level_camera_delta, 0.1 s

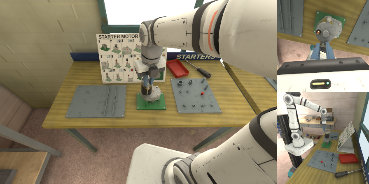R 44 406 369, 0 100 0, 95 0 32, 16. Camera 605, 0 79 61, 100 0 0

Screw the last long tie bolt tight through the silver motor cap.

R500499500500445500500
